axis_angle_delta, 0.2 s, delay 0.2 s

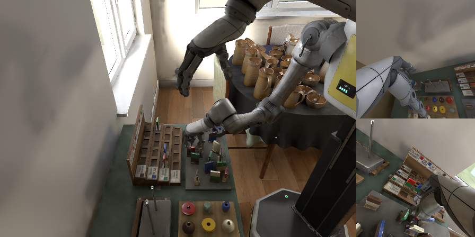R 564 -309 122, 4 -2 -100, 86 -51 4, 8, tips 16 34 134, 16 68 136, 7 47 80, -11 44 72. L 647 -89 599, 0 0 -100, -100 0 0, 104, tips 9 10 133, 25 -112 135, 6 -113 135, -11 -113 131. Base. Camera 898 335 888, -30 -71 -64, -91 41 -3

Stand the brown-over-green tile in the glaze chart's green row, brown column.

right position: -9.1 2.9 -1.4; rotation: -0.05 0.21 -0.98 2.7; thumb: 0.0 0.0 0.0; index: 0.0 0.0 0.0; middle: 0.0 0.0 -0.1; ring: 0.0 0.0 0.0
left position: 0.0 0.1 0.0
base: 0.0 0.0 0.0
